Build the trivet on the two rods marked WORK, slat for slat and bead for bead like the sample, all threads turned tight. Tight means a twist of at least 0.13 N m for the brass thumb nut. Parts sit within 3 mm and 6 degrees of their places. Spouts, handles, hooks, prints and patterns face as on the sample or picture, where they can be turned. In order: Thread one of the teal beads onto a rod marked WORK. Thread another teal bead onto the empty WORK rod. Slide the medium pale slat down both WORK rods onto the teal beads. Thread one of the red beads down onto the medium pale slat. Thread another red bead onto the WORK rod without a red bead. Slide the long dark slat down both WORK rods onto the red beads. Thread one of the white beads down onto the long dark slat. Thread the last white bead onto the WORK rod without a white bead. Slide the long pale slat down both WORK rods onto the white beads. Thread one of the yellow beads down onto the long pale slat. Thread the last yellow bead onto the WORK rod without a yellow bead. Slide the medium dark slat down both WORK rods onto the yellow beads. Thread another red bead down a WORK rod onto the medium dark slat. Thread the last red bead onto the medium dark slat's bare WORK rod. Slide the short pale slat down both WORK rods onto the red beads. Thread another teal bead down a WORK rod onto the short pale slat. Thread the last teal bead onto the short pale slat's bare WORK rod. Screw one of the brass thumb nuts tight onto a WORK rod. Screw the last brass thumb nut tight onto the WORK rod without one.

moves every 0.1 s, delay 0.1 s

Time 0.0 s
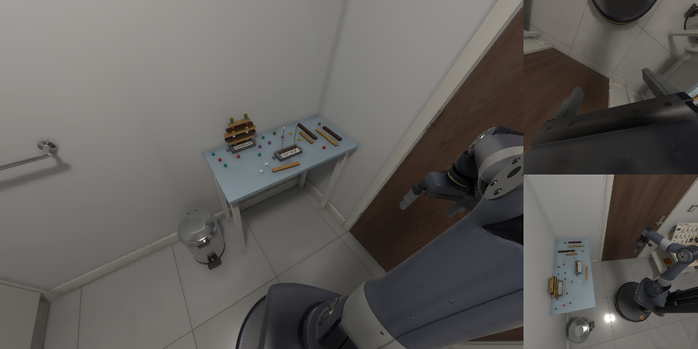C547 R618615325501600500402501521110e561525270 E512548

hold
R500500500500501500500
R499499499501504501500
R498498498502508502500
R497497497502514503500
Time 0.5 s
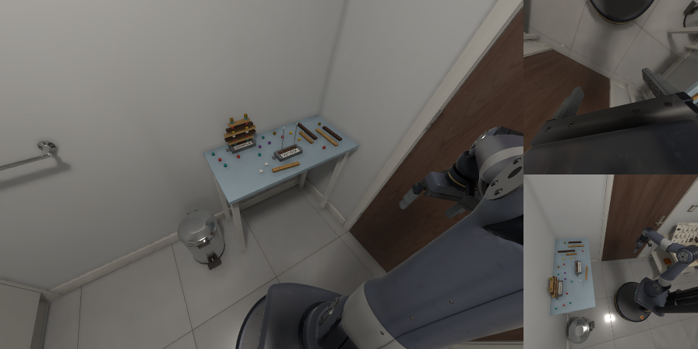C547 R617614325499600502404499527110e561525270 E512548

R496497496503519505500
R495496496504525507500
R494494496504529508500
R493492496504533509500
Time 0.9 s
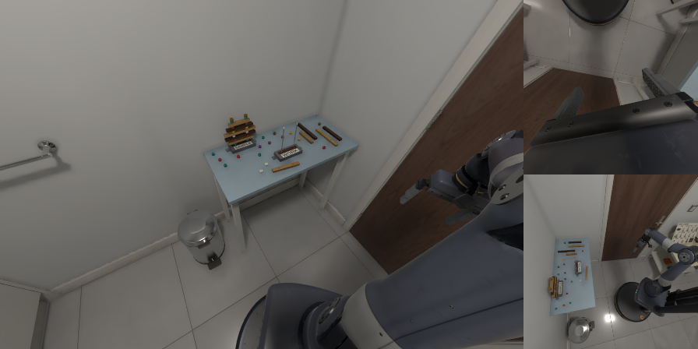C547 R615613323491599509420488559110e560524267 E512548

R492491496504537511500
R492489496504539514500
R493487497504541516500
R494486498504541517500
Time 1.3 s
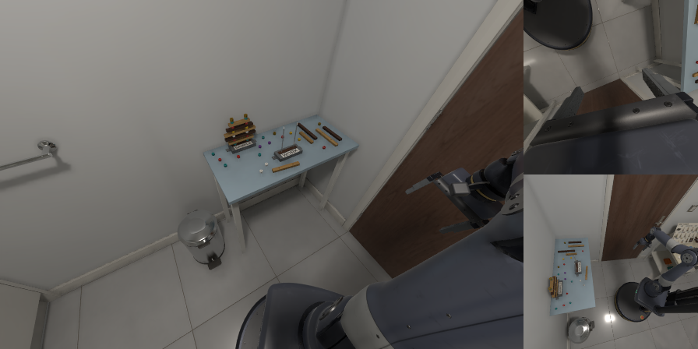C547 R612608322481595523470472591110e558523263 E512548

R494485499503542518500
R495484499502540519500
R496482500502539520500
R497482500502536521500
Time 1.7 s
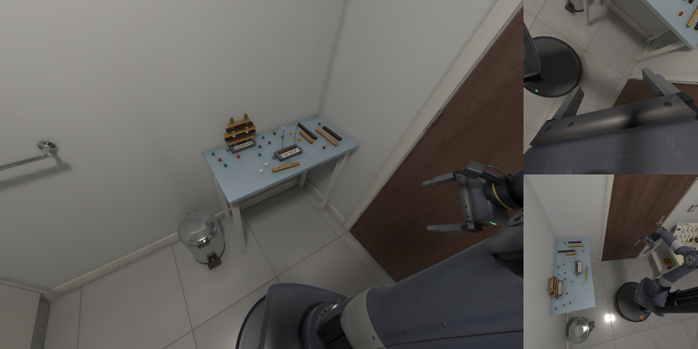C547 R610602321475588539529468590110e555523260 E512548

R498482500503533521500
R499483500502530520500
R499484500502526518500
R499486500502522516500
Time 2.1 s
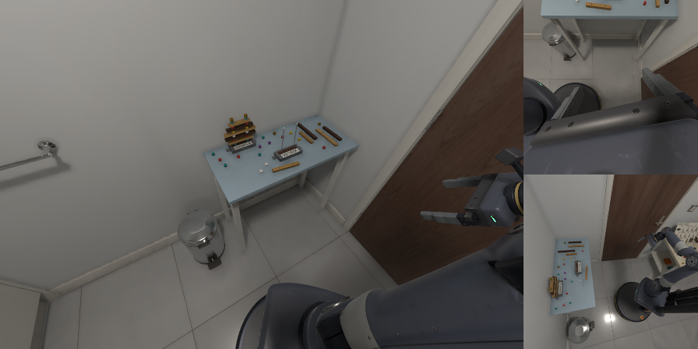C547 R609593321472577557579485559110e551522257 E512548

R500488499501517514500
R500491499501513511500
R501493500501510508500
R500496500501505504500
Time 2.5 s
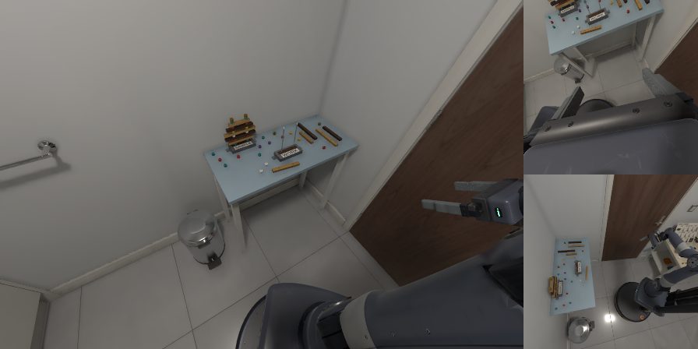C547 R609589321473572564591498541110e550522256 E512548

hold
hold
hold
B501499501
B506496506
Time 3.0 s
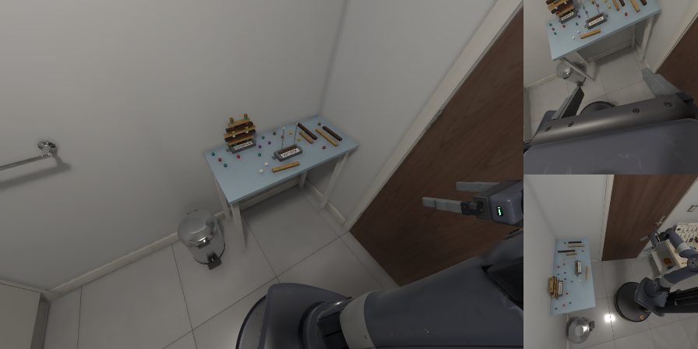C547 R609589321473571565592500539110e550522256 E512548

B512491512
B519485519
B525481525
B531477530
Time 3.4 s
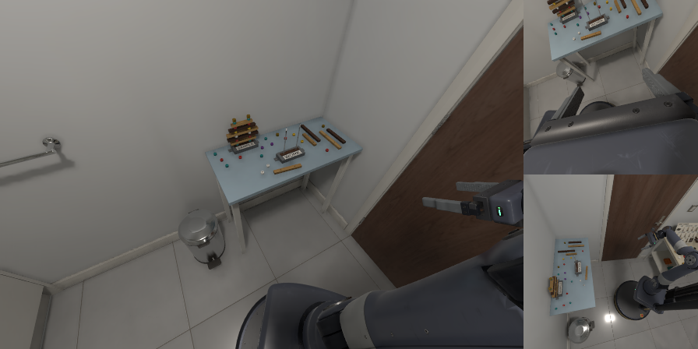C547 R609589321473571565592500539110e549522255 E512548

B536473535
B541470540
B545467545
B548465548
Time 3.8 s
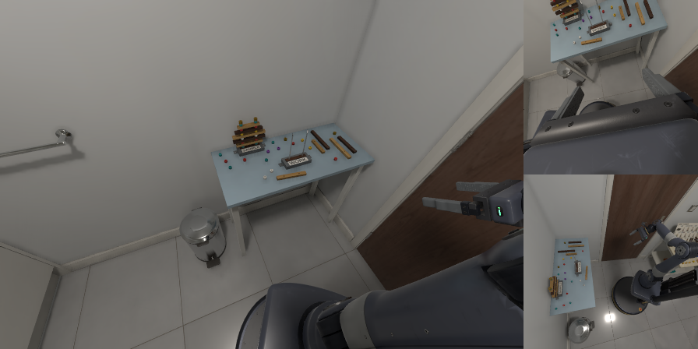C547 R609589321473571565592500539110e547522254 E512548

B552462552
B554462552
B556460555
B556460555
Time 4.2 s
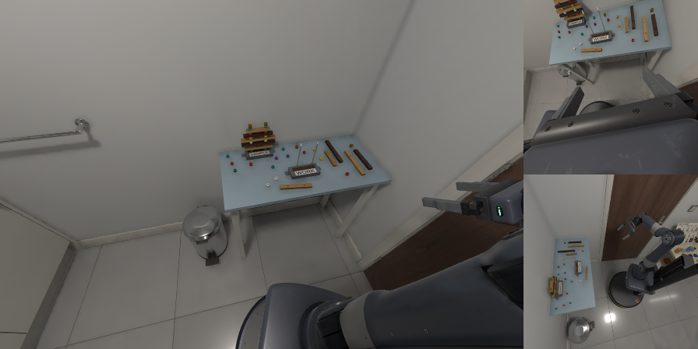C547 R609589321473571565592500539110e547522254 E512548

B557459556
B557460555
B554461553
B552462552
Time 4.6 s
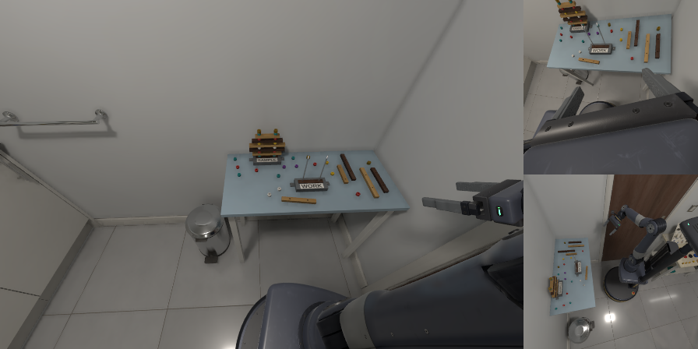C547 R609589321473571565592500539110e547522254 E512548

B550464549
B547467545
B543469542
B537472537
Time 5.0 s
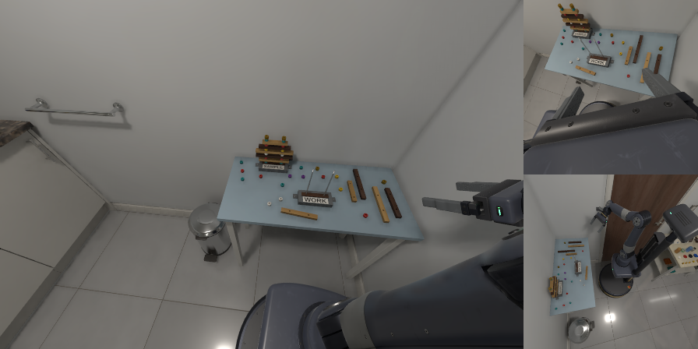C547 R609589321473571565592500539110e547522254 E512548

B531476531
B526481526
B520485521
B514489514
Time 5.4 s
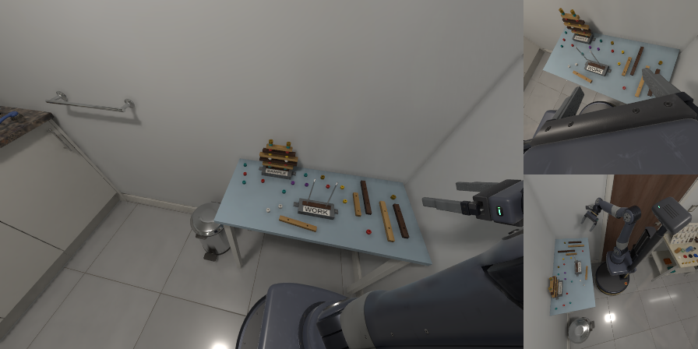C547 R609589321473571565592500539110e548522255 E512548

B508494507
hold
hold
hold
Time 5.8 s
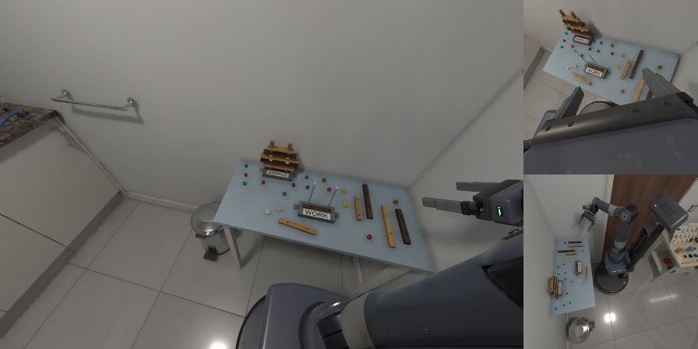C547 R609589321473571565592500539110e550522256 E512548

hold
hold
E493501
E471505
E440510
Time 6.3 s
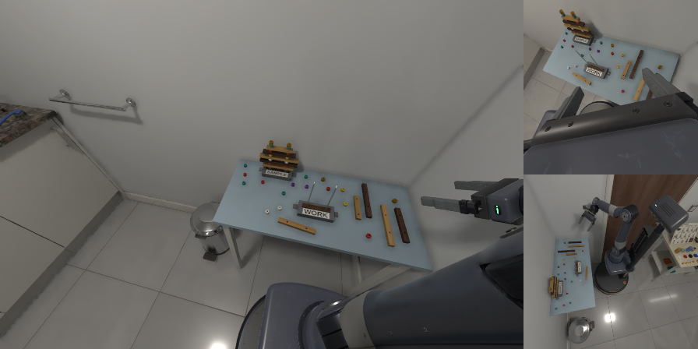C547 R606589325470571564591500542110e549522258 E510549

E415514
E409515
E426512
hold
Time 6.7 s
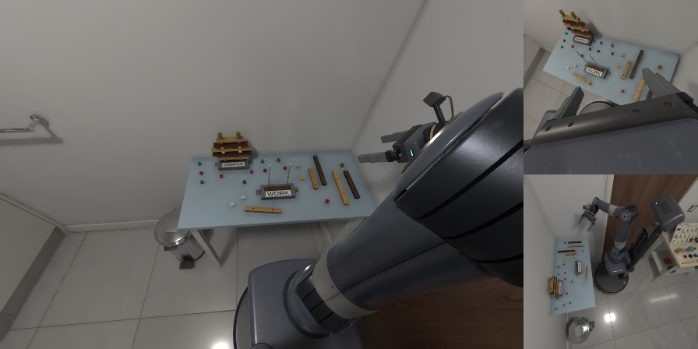C550 R572588354452571552573500568110e539521273 E492552

hold
hold
hold
hold
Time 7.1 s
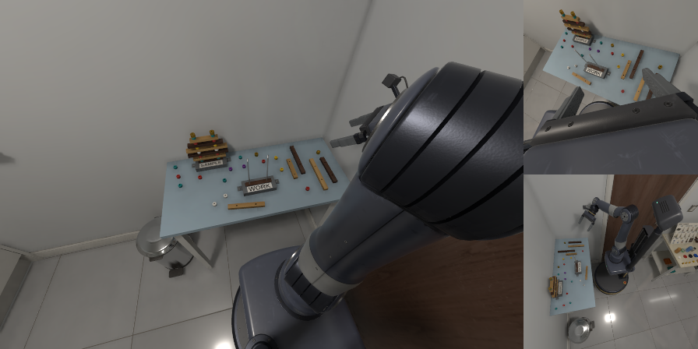C551 R558588362446571546565500576110e534521277 E486553

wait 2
R490508506500495500460
R479517512500490500460
R470525518500486500460
R465529521500483500500
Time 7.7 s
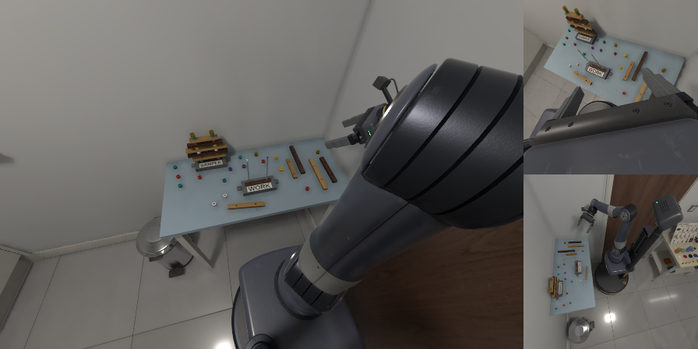C551 R554591364443571542559500581110e536521280 E486553

R462532523500482500500
R461533523500482500460
R461533523500483500460
R461532522501484501460
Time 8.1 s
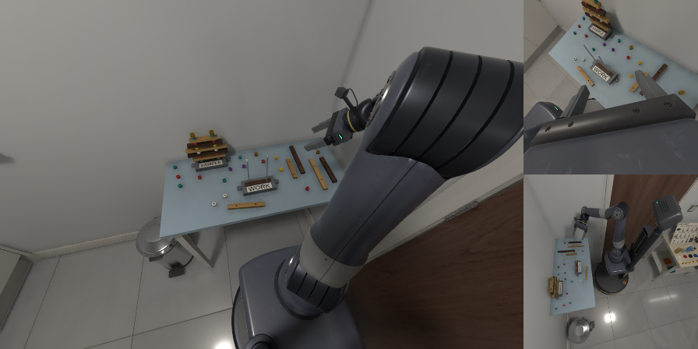C551 R535607375434571523533500594077e542525298 E486553

R461531523501485501461
R462531523500487500500
R462531524500489500500
R462530524501490500500
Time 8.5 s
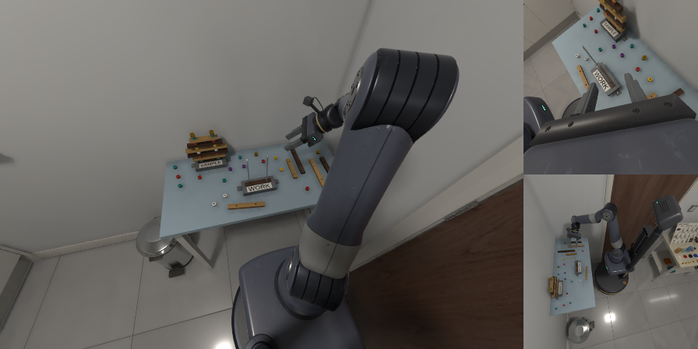C551 R520619384430571510514500599046e542530312 E486553

R462530524501492500500
R461530525500494500500
R461529525500496500500
R461529525501497500500
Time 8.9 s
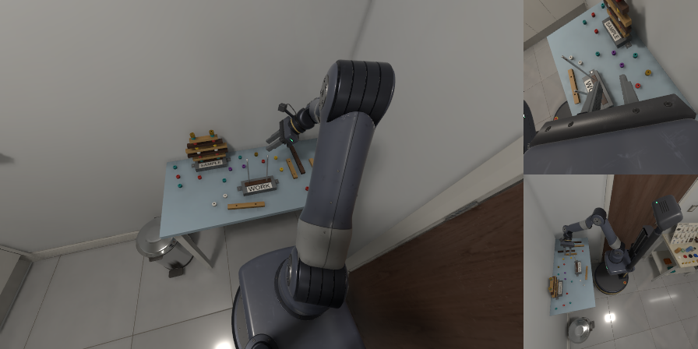C551 R503633395429571500501500600034e537540328 E486553

R462528525501498500500
R462528526500498500500
R463528525500498500500
R464528524500498501500
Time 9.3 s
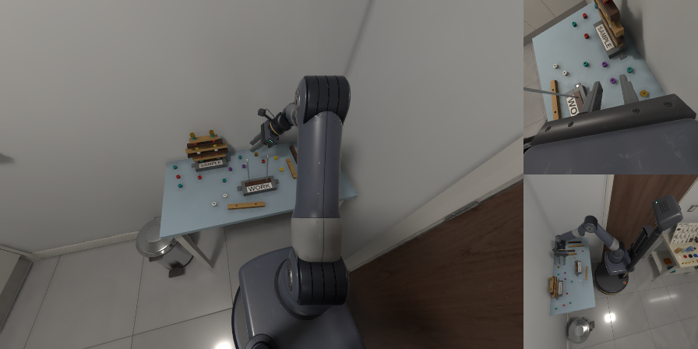C551 R484647407430571496495500600034e527556344 E486553

R470526520501499501500
R478523515501500500500
R485520510501500500500
R492517506
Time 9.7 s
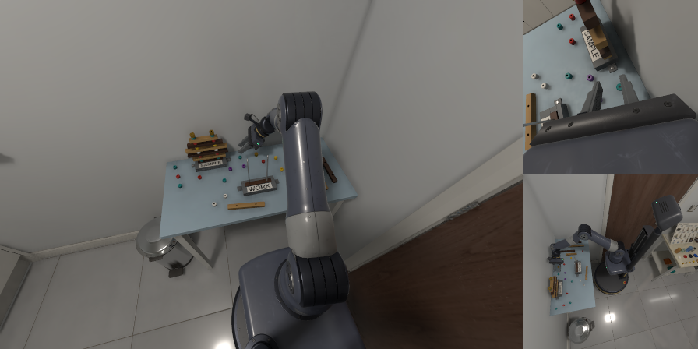C551 R472658414430571495493500600034e522565351 E486553

R497510503
R500503500500500500500
R501499499
hold
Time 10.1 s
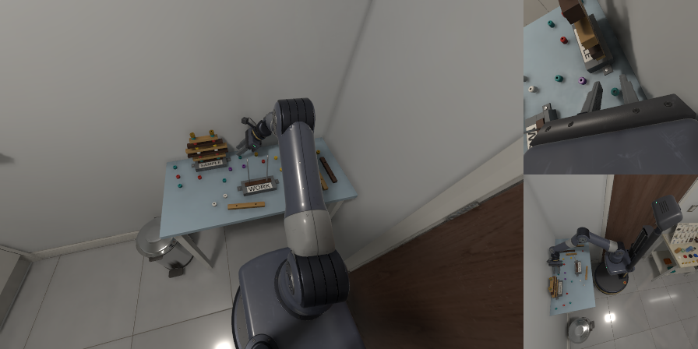C551 R470663416430571495493500600034e520570353 E486553

hold
hold
hold
R501498499
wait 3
R500506499
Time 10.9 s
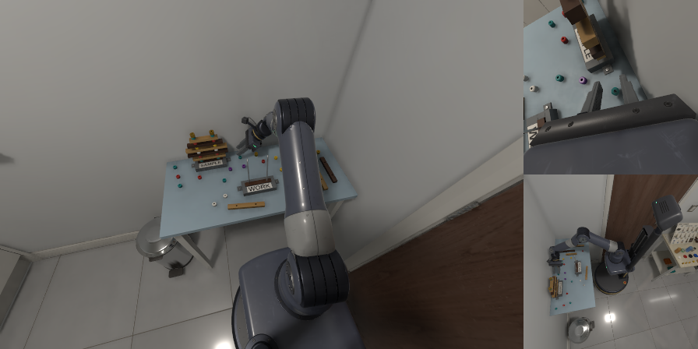C551 R470662416430571495493500600034e521570353 E486553

R500514499500500501500
R501518499
R502519500
R502517499
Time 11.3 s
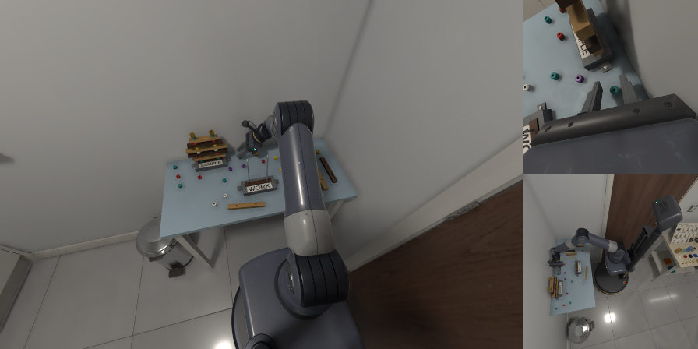C551 R470667416429570495493500600034e521573354 E486553

R501512499
R501506499
hold
hold
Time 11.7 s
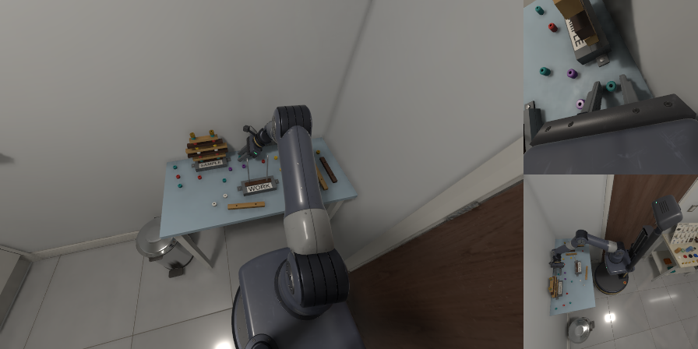C551 R470673416429570495493500600034e521577356 E486553

R501499499500500500466
hold
hold
hold
hold
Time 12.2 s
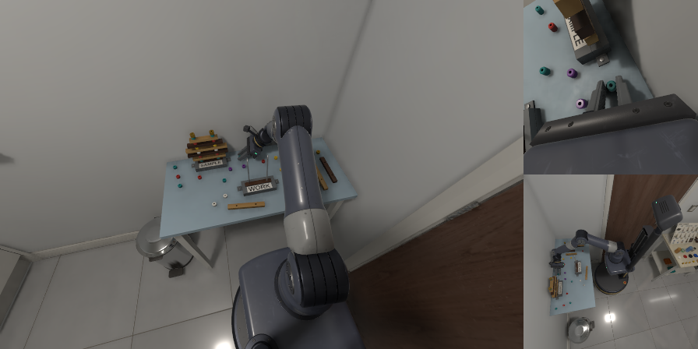C551 R470673416429570495493500600017e521577356 E486553

hold
R500499500
hold
hold
hold
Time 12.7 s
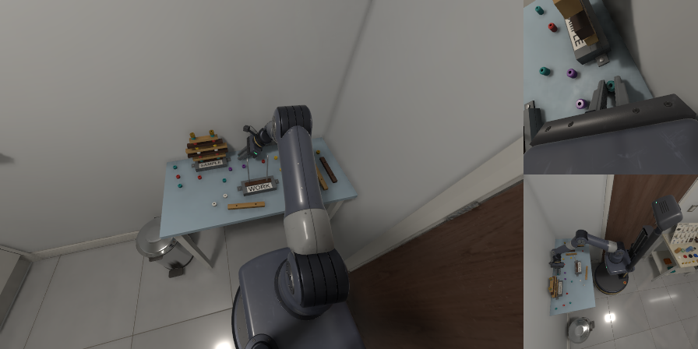C551 R470673416429570495493500600016e521577356 E486553

R501488497501498500500
R502476493501495500500
R504469488500490500500
R505468484500486500500
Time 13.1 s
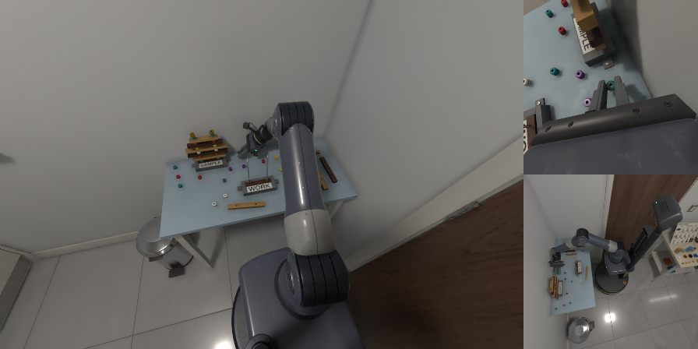C551 R471667414429570492487499599016e521573355 E486553

R506469481500483500500
R507471480500482500500
R507472480499482500500
R507472479499482500500
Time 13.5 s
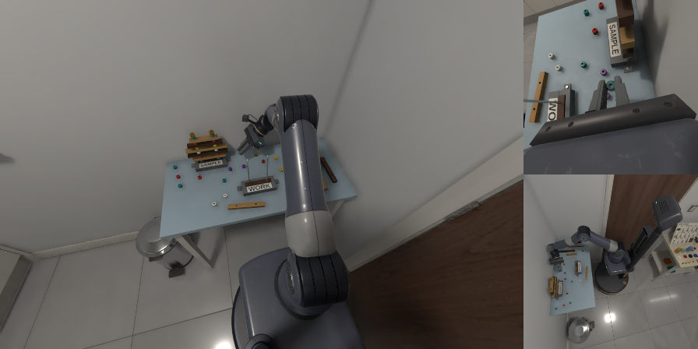C551 R474654406434571474463499593016e521567352 E486553

R507472479500482500500
R507473479500482500500
R506474480500483501500
R506476482500485501500
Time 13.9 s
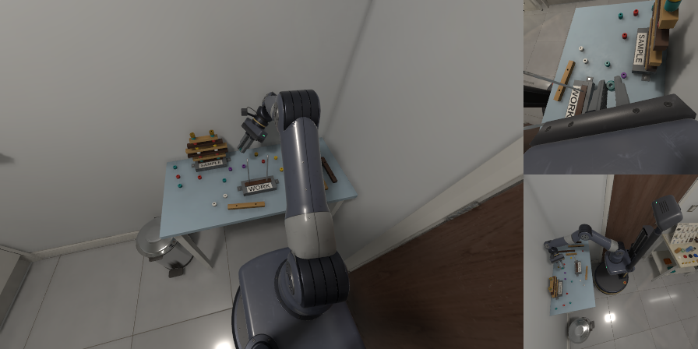C551 R477641396445571456437499578016e520561348 E486553

R505481486500488500500
R504487490499492500500
R502493495499496500500
R501498498
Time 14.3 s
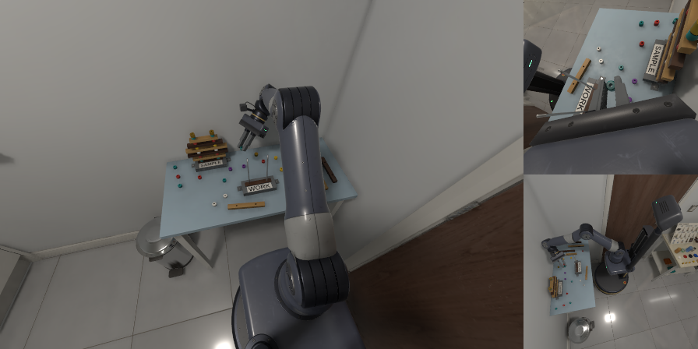C551 R478635392451570449428500569016e520559346 E486553

hold
hold
R510494495501496500500
R519489490501492500500
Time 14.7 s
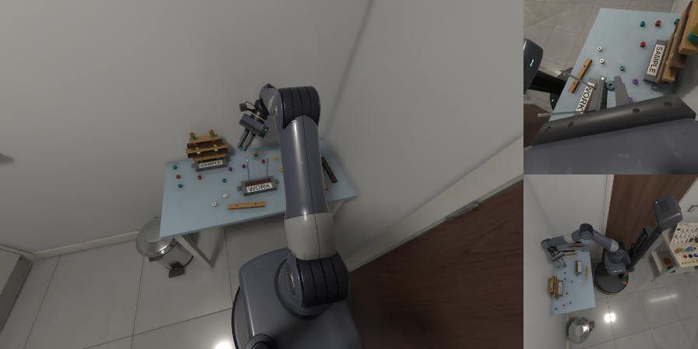C551 R480634391452571448426499567016e520558346 E486553

R524485485500488500500
R524484480499485500500
R517482476500483500500
R508482473500484500500
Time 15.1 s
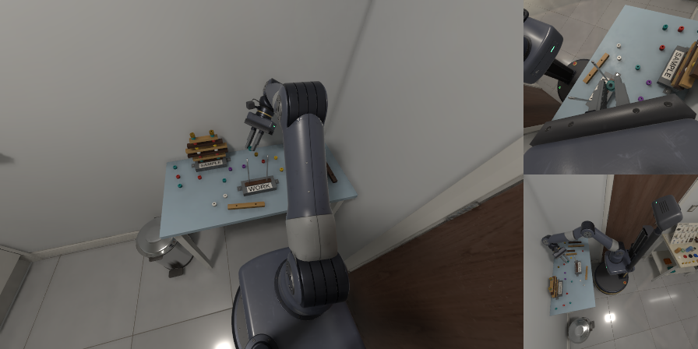C551 R489628385462571440415499553016e522555344 E486553

R498483471500485500500
R491487473500486500500
R490494478500489500500
R493501486500494500500
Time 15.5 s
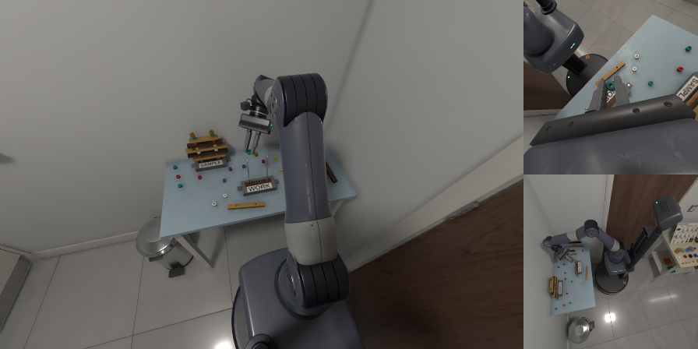C551 R487622372477571433405499531016e517548336 E486553

R497502493
R499500498500499500500
hold
R501500499
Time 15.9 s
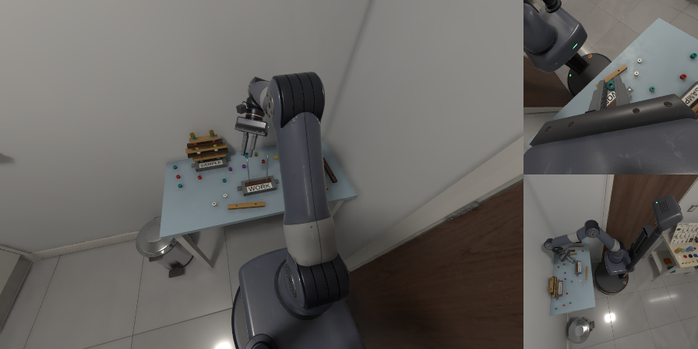C551 R486623371479571433404499529016e516547336 E486553

hold
hold
R501503500
R501508500
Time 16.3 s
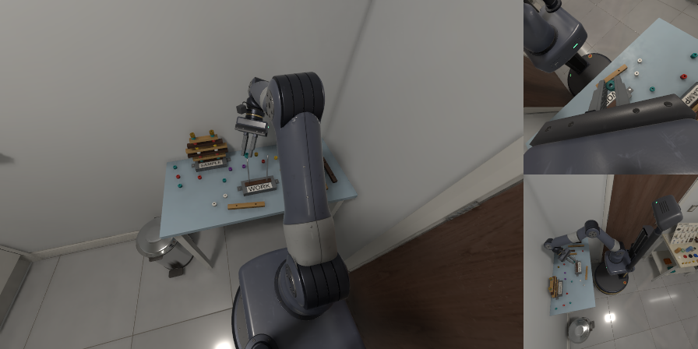C551 R486623371479571433404499529016e516547336 E486553

R501511500
R501513499
R501520499
R501529499
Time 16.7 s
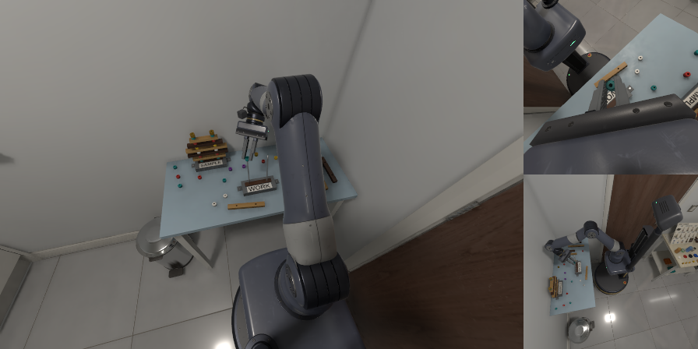C551 R486629371479571433404499529016e516549337 E486553

R500537500
R500542499
R500543499
R501543499
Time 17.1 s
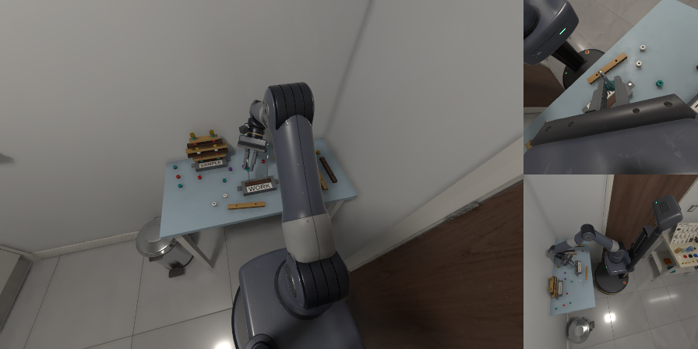C551 R486646371479571432404499529016e515556343 E486553

R501541499
R501537499500501499500
R500527500
R500518500501500500518
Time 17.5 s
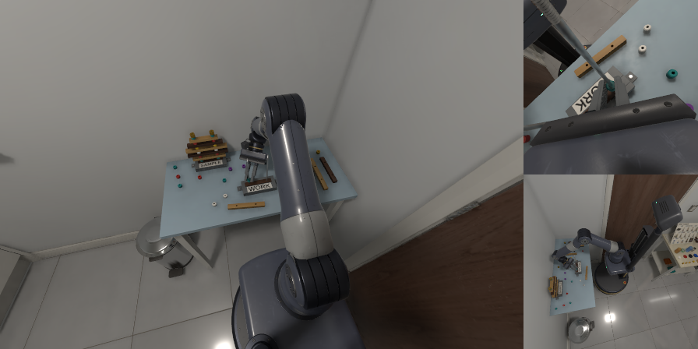C551 R486663371479570432404500529016e513565349 E486553

R501509499
R501502499
hold
hold
